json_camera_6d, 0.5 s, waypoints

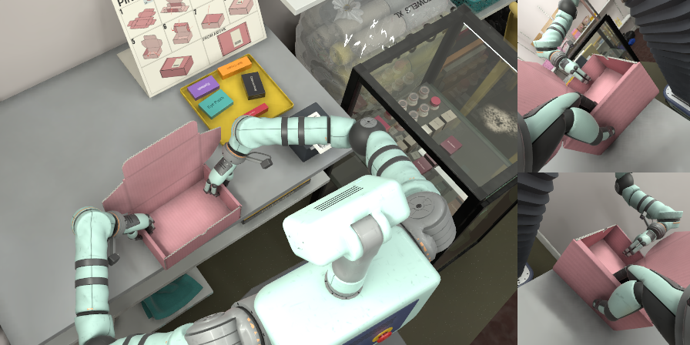R -104 46 1638, -8 49 87, -77 52 -37, 4, tips 13 33 102, 19 48 104, 4 49 103. L -291 157 1555, -3 46 89, -80 52 -29, 4, tips 13 -33 104, 17 -50 104, 4 -50 104. Base. Camera 2340, 7 -48 -87
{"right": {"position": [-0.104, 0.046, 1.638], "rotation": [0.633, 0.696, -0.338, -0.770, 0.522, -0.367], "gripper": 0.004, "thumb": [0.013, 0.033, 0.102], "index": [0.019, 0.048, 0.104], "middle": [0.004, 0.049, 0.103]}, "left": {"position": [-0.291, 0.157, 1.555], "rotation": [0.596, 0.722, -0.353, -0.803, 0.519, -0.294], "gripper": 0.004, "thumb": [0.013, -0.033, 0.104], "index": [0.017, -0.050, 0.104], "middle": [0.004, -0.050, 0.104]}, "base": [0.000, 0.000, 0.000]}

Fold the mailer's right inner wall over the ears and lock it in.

{"right": {"position": [-0.103, 0.044, 1.638], "rotation": [0.634, 0.698, -0.334, -0.756, 0.466, -0.460], "gripper": 0.000, "thumb": [0.017, 0.062, 0.085], "index": [0.017, 0.029, 0.094], "middle": [0.004, 0.044, 0.101]}, "left": {"position": [-0.289, 0.156, 1.556], "rotation": [0.596, 0.722, -0.352, -0.803, 0.520, -0.292], "gripper": 0.000, "thumb": [0.013, -0.051, 0.096], "index": [0.017, -0.042, 0.101], "middle": [0.004, -0.041, 0.100]}, "base": [0.000, 0.000, 0.000]}
